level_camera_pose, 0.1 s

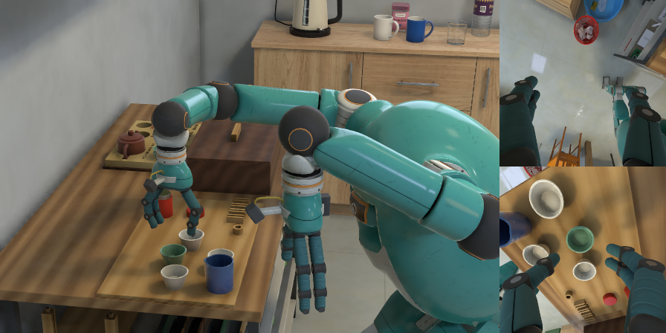R -156 778 1505, 0 100 1, -88 -1 48, 69, tips 0 -43 146, 12 42 146, -12 42 146. L 77 633 1055, 0 100 0, -21 0 98, 126, tips 0 75 145, 12 -74 147, -12 -74 147. Base. Camera 876, 0 39 92, 100 0 0
R461694626500600501412499548069t500500500i500500500m500500500 L519658514500600500479500598126t500500500i500500500m500500500 B500500500

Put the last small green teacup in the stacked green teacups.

R461699623500600500412500548069t500499500i500501500
